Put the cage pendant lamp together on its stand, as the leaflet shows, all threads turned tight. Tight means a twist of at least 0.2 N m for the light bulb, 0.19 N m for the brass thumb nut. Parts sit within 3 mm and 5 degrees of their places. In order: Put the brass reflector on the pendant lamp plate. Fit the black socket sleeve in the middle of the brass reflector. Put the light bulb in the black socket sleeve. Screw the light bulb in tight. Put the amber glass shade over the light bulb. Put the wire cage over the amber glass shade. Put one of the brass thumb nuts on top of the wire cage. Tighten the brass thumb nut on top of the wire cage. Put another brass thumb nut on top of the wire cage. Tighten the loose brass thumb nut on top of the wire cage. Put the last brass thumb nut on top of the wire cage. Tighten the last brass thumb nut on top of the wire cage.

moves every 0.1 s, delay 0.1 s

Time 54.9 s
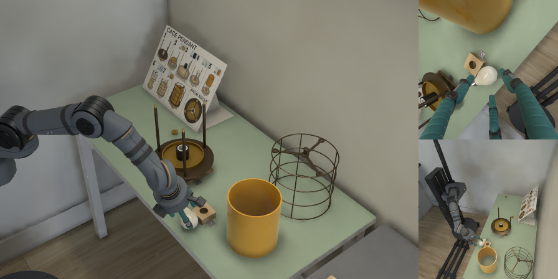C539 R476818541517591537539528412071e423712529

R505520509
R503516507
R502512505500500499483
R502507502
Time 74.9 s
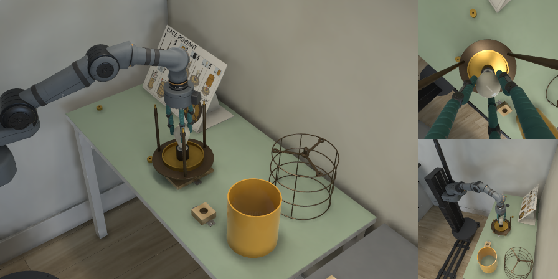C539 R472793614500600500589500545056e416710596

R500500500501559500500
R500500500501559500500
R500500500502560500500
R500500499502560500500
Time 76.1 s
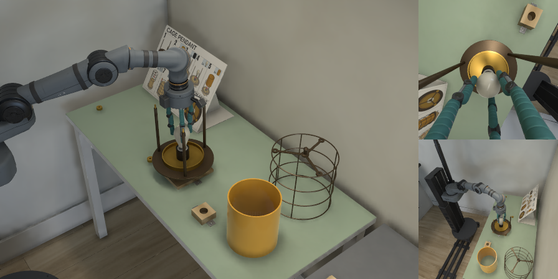C539 R472793615500600499515499401056e414716599

hold
hold
R500500501500495500500
R500500501500476500500
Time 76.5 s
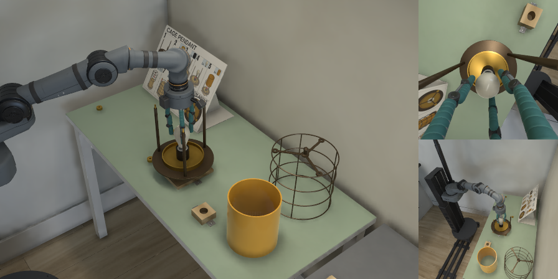C539 R472794614500600500516500401066e414716599

R500500500499456500500
R501500500499446499500
R500500500500445500500
R500500500500445500500
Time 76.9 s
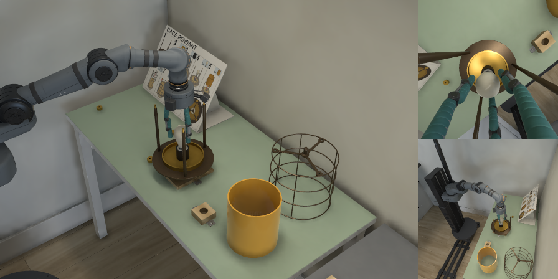C539 R472794614500600500572500431066e415713598

R501500500499445500500
R500500500499445500500
R500500501500444500500
R500500500500444500500
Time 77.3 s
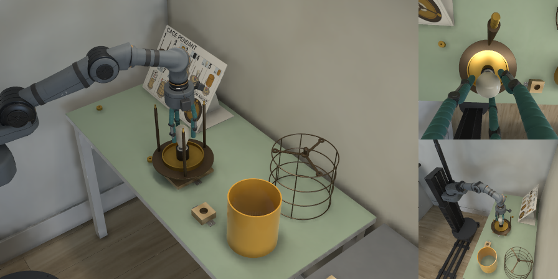C539 R472794614500600500600500507066e416711596

R500499500500445499500
R500500500500445500500
R500500500499445500500
R500500500499445500500
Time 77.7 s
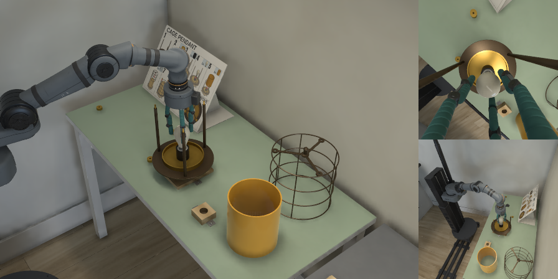C539 R472794614500600500561500579066e417709594

R500500500499445500500
R500500500500445500500
R500500500500445500500
R500500500499444500500
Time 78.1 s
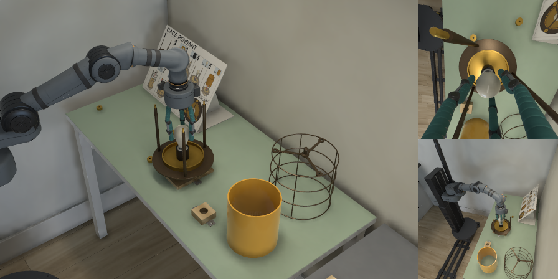C539 R472794614500600500483500599066e417709593

R500500500499444500500
R500500500499445500500
R500500500499445500500
R500500500500444500500
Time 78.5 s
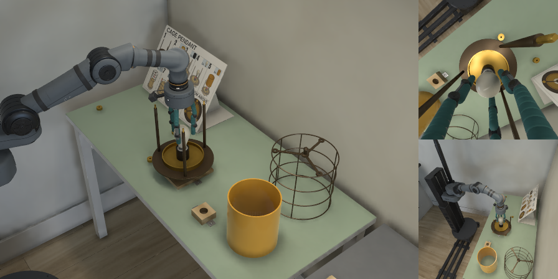C539 R472793614501600500415501553066e418710592

R500500500500445500500
R500500500499445500500
R499500500499445500500
R499501500499445500500
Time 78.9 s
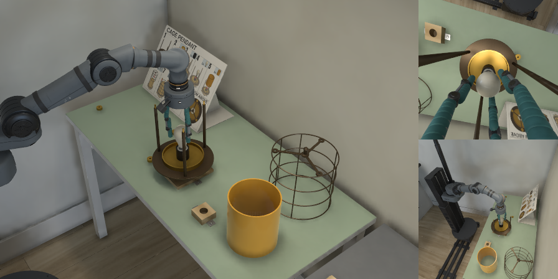C539 R472793614500600500404500473066e418710591

R500500500499444499500
R500500500499445499500
R500500500499449500486
R500500500500468500500
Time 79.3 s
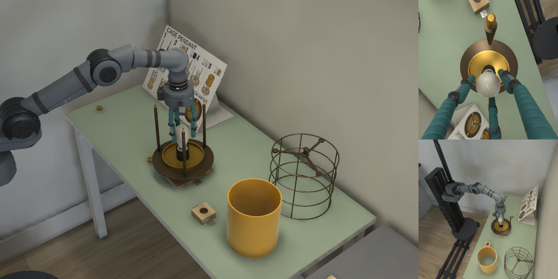C539 R472794614501600500454500411066e418710590

R500500500500488500500
hold
hold
hold
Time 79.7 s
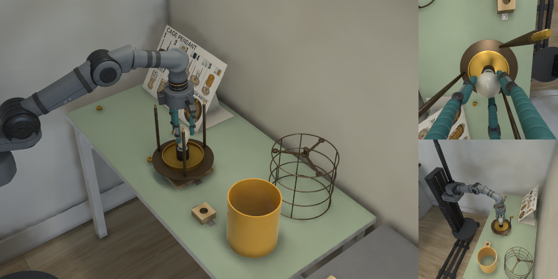C539 R472794614501600500473500404056e418710590

R500500500500505500494
R500500500500525500500
R500500500501547501500
R500500500501557501500
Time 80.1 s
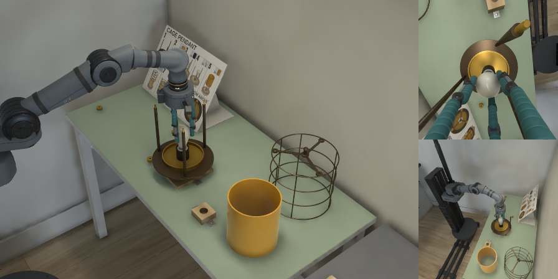C539 R472794614501600500432500427056e418710590

R500500500501559500500
R500500500501560500500
R500500500502560500500
R500500500502560500500
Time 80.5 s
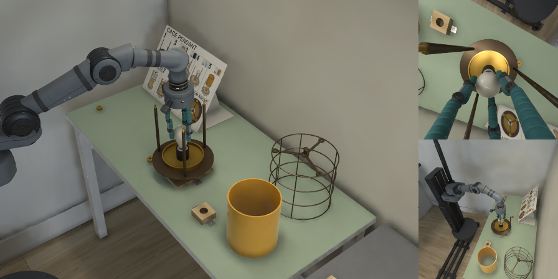C539 R472794614501600500400501508056e418709592

R500500500502560501500
R500500500502559501500e501501499
R500500500502559500500
R500500500502560500500
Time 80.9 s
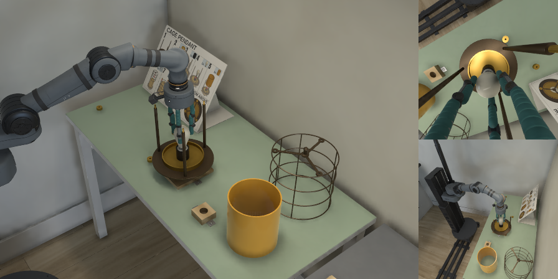C539 R472794614501600499435501576056e417709593

R500500500502560500500
R500500500502560500500
R500500500502560500500
R500500500502560500500
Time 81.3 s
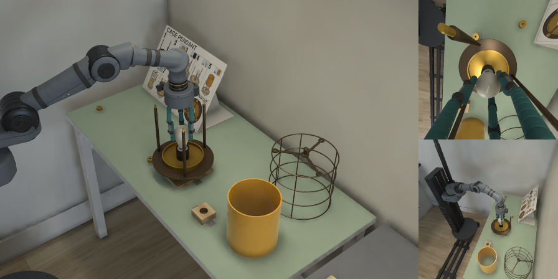C539 R472794614501600500519500598056e417709594

R500500500502560500500
R500500500502559500500
R500500500502559500500
R500500500502560500500
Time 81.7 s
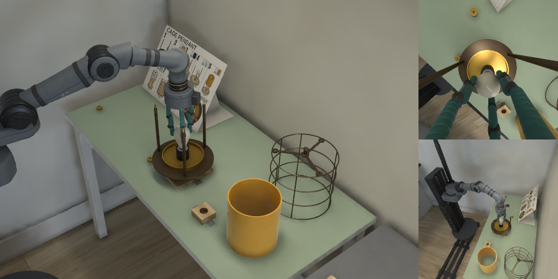C539 R472794614501600500588500547056e416710596

R500500500502560500500
R500500500501559500500
R500500500501560500500
R500500500502560500500
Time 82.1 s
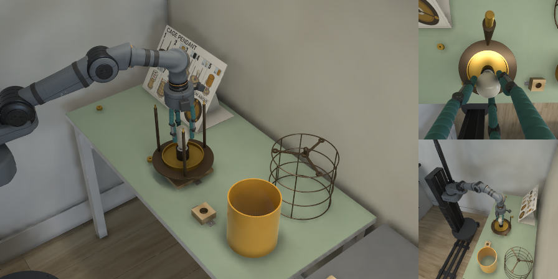C539 R472794614501600499586499449056e415712598

R500500500502559500500
R500500500502559500500
R500500500502556500500
R500500500501535500500
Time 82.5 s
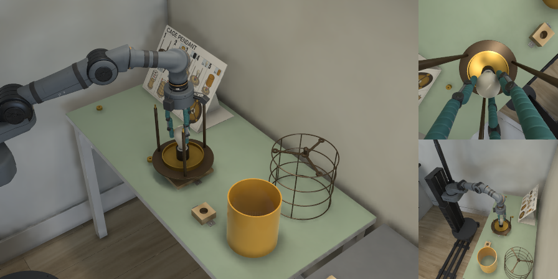C539 R472794614501600500528499404056e414715599

R500500500501512500500
hold
hold
R500500500500500500510
hold
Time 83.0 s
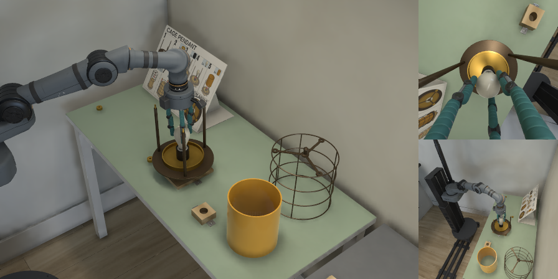C539 R472794614501600500517500402056e414716599

hold
hold
R500500500501497500500
R500500500500481500500
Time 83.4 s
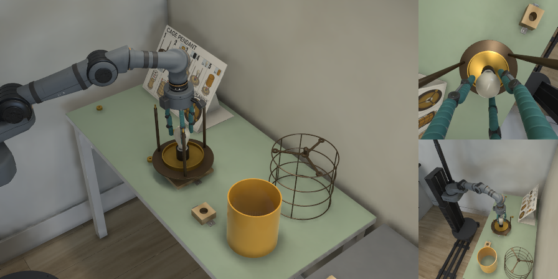C539 R472794614501600500518500402066e414716599

R500500500500464500500
R500500500499456500500
R501500500499454500500
R500500501500455500500
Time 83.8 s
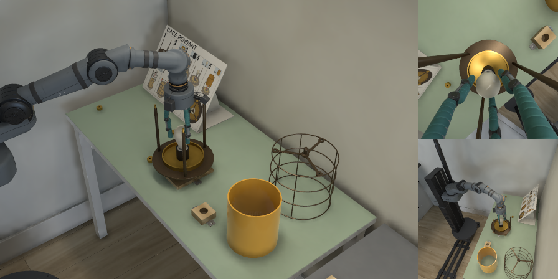C539 R472794614500600500565500424066e415714598

R500500500500455500500
R500499500500455500500
R500500500499455500500
R500500500499455499500
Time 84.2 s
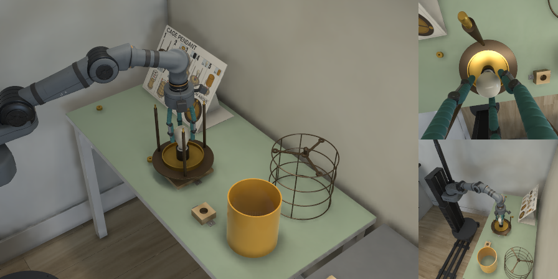C539 R472794614500600500598500482066e416711597

R500500500500458500500
R500500500500473500500
hold
hold
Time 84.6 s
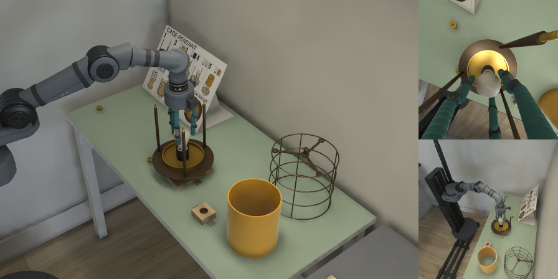C539 R472795614501600500595499531066e416710596

R500499500500501500486
hold
hold
hold
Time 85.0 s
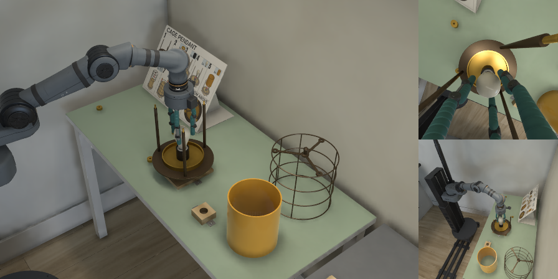C539 R472794614501600500595499531057e416710596

hold
hold
R500501500500503500494
R500501500501522500500
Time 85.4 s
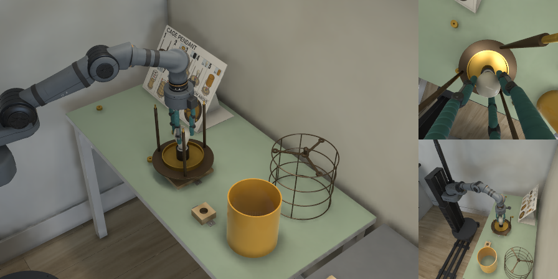C539 R472794614501600500597499525056e416710596

R500501500501542500500
R500501500501551501500
R500501500501552501500
R500501500501552500500
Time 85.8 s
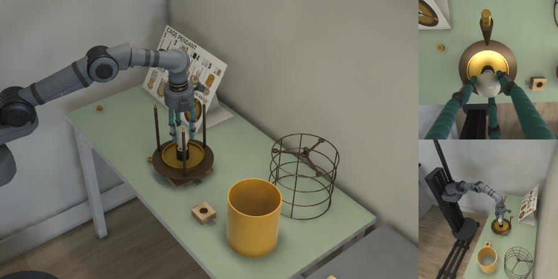C539 R472794614501600499588499452056e415712597

R500501500501551500500
R500501500501542500500
R500501500502532500500
R500501500502523500500
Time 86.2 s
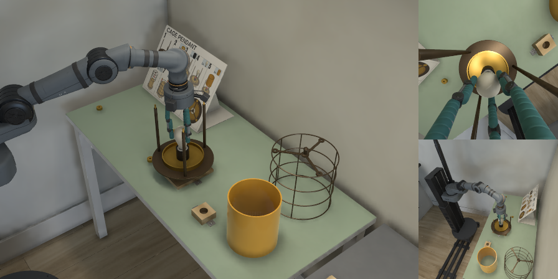C539 R472794615501600499552499415056e415714599

R500501499501516501500
R500500499500509501500
R500500500500504500500
hold
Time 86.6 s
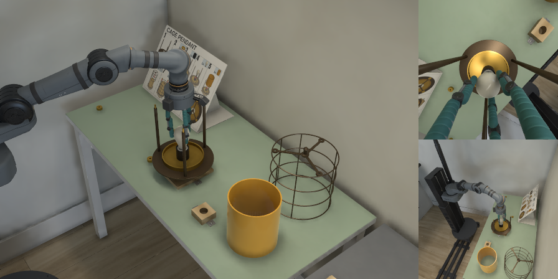C539 R472795614500600500540500408056e415715598

hold
R500500500500501500516
hold
hold
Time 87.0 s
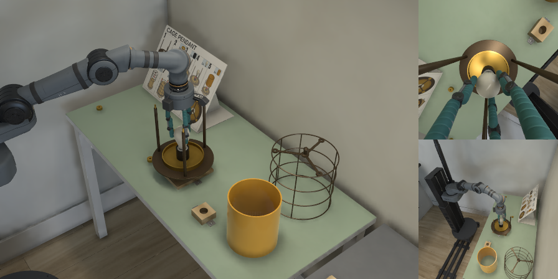C539 R472795614500600500540500408060e415715598

R500500500
hold
hold
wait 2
R500489500
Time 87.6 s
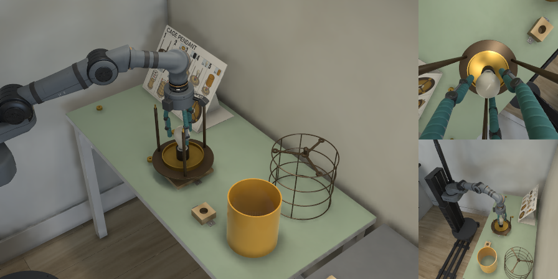C539 R472794614500600500539500408072e415715598

R500476500500500500462
R499468496
R496464491
R486462485
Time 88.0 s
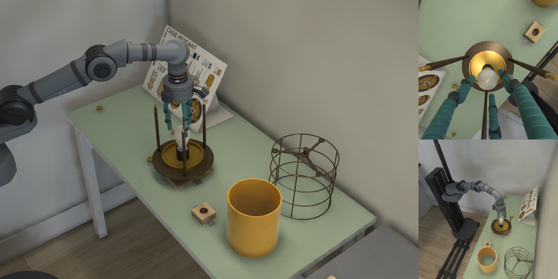C539 R471782613501600500539500408058e414708596

R476461481500499500500
R466460489500490500500
R462461502499480501500
R467471514499478501500
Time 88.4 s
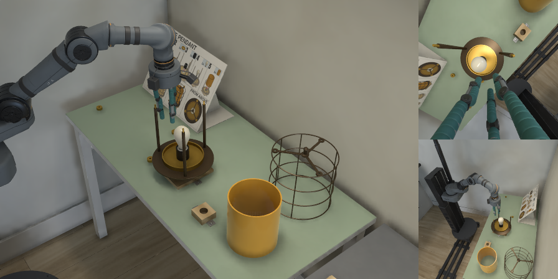C539 R458765609501600501552500415034e400690595

R476483522499481501500
R487496524499486502500
R495504521499491501500
R500505512
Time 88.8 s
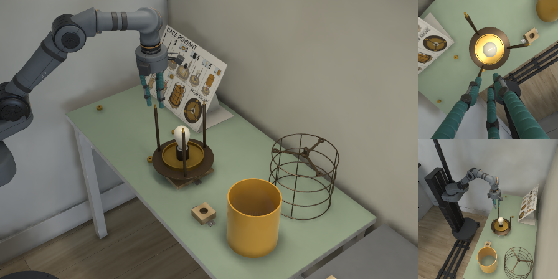C539 R452761619501600500570500429034e395687599

R500501505500499500500
hold
hold
hold
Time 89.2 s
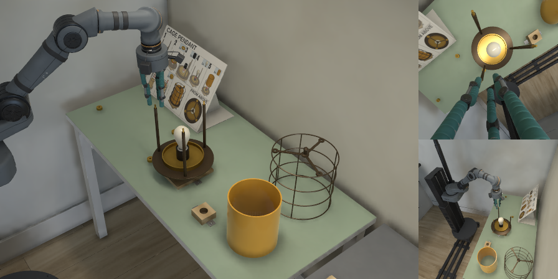C539 R452761619501600500570500429034e395687600

R500496500e501496500
R500487500e501488500
R500479499e501482500
R500476499e501480499
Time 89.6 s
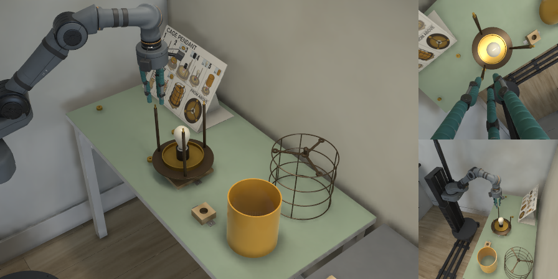C539 R452756619500600500570500429034e395683600

R500478500e501481499
R500481501e501482500
R500483501e501483501
R500484500e501483501
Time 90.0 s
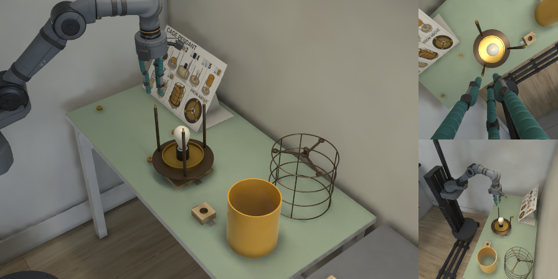C539 R452746619500600500570500429034e396675600

R500489500e500483501
Re500490501
hold
hold
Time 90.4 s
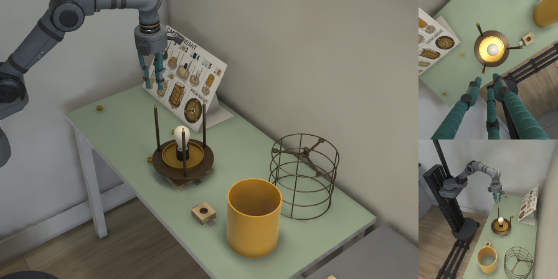C539 R452745619500600500570500429034e396670600

hold
hold
B500499500
B500492500
B500482500
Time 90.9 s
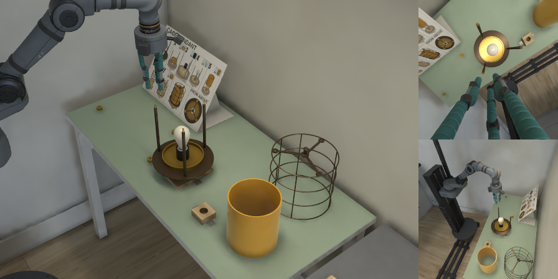C539 R452744619501600500570499429034e396670599

B500471500
B500462500
B500454500
B500447500
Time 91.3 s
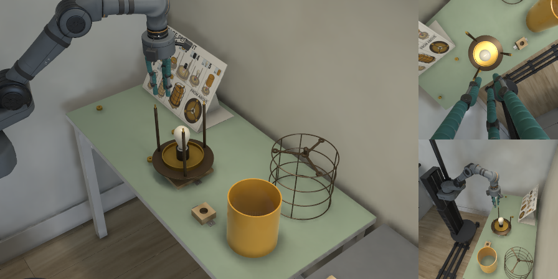C539 R462744606501600500570499429034e405670587

B500441500
B500436500
B500434500
B500433500
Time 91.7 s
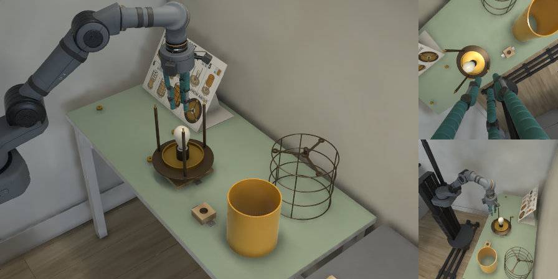C539 R478744584500600500570500429034e422670565

B500433500
B500434500
B499437500
B499442500
